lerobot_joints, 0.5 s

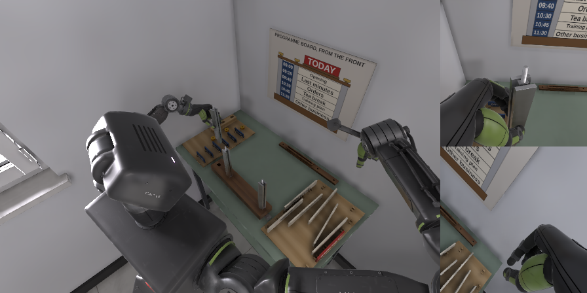R joints 141 55 -133 105 90 -58 47, 518 -285 365, -1 0 -100, 100 0 -1, 0, tips 15 37 124, 16 56 126, 6 44 74, -10 40 66, -22 39 60. L joints 24 56 -10 101 80 -62 32, 516 293 232, 4 -64 -77, -100 -6 0, 18, tips 15 -31 124, 24 -64 125, 6 -64 125, -10 -43 56, -22 -42 51. Torso joints 427. Base. Camera -25 -291 939, 46 50 -73, 63 -76 -12
{"right_j1.pos": 140.8, "right_j2.pos": 54.8, "right_j3.pos": -132.7, "right_j4.pos": 105.2, "right_j5.pos": 90.2, "right_j6.pos": -58.0, "right_j7.pos": 47.5, "right_grip.pos": 0, "right_thumb_x.pos": 15.2, "right_thumb_y.pos": 37.2, "right_thumb_z.pos": 124.4, "right_index_x.pos": 16.3, "right_index_y.pos": 56.2, "right_index_z.pos": 125.9, "right_middle_x.pos": 6.3, "right_middle_y.pos": 43.6, "right_middle_z.pos": 74.5, "right_ring_x.pos": -9.7, "right_ring_y.pos": 40.2, "right_ring_z.pos": 66.3, "right_little_x.pos": -21.5, "right_little_y.pos": 39.2, "right_little_z.pos": 59.9, "left_j1.pos": 23.7, "left_j2.pos": 56.3, "left_j3.pos": -10.1, "left_j4.pos": 101.2, "left_j5.pos": 79.8, "left_j6.pos": -61.8, "left_j7.pos": 31.9, "left_grip.pos": 18, "left_thumb_x.pos": 14.5, "left_thumb_y.pos": -31.3, "left_thumb_z.pos": 123.8, "left_index_x.pos": 23.9, "left_index_y.pos": -63.6, "left_index_z.pos": 124.9, "left_middle_x.pos": 5.7, "left_middle_y.pos": -63.9, "left_middle_z.pos": 124.7, "left_ring_x.pos": -9.8, "left_ring_y.pos": -43.1, "left_ring_z.pos": 55.9, "left_little_x.pos": -21.9, "left_little_y.pos": -42.0, "left_little_z.pos": 51.1, "t1.pos": 426.7, "forward.pos": 0.0, "left.pos": 0.0, "turn_left.pos": 0.0}

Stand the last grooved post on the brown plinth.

{"right_j1.pos": 140.7, "right_j2.pos": 54.8, "right_j3.pos": -132.7, "right_j4.pos": 105.2, "right_j5.pos": 90.2, "right_j6.pos": -57.9, "right_j7.pos": 47.5, "right_grip.pos": 1, "right_thumb_x.pos": 15.2, "right_thumb_y.pos": 37.7, "right_thumb_z.pos": 124.4, "right_index_x.pos": 16.2, "right_index_y.pos": 56.5, "right_index_z.pos": 125.8, "right_middle_x.pos": 6.5, "right_middle_y.pos": 43.6, "right_middle_z.pos": 74.7, "right_ring_x.pos": -9.7, "right_ring_y.pos": 39.5, "right_ring_z.pos": 66.3, "right_little_x.pos": -21.4, "right_little_y.pos": 39.3, "right_little_z.pos": 59.9, "left_j1.pos": 11.7, "left_j2.pos": 55.7, "left_j3.pos": -7.7, "left_j4.pos": 104.8, "left_j5.pos": 91.4, "left_j6.pos": -61.8, "left_j7.pos": 12.6, "left_grip.pos": 3, "left_thumb_x.pos": 16.1, "left_thumb_y.pos": -43.6, "left_thumb_z.pos": 120.2, "left_index_x.pos": 23.2, "left_index_y.pos": -57.7, "left_index_z.pos": 123.3, "left_middle_x.pos": 5.4, "left_middle_y.pos": -57.7, "left_middle_z.pos": 122.3, "left_ring_x.pos": -9.9, "left_ring_y.pos": -42.5, "left_ring_z.pos": 56.0, "left_little_x.pos": -21.4, "left_little_y.pos": -41.6, "left_little_z.pos": 51.1, "t1.pos": 426.7, "forward.pos": 0.0, "left.pos": 0.0, "turn_left.pos": 0.0}
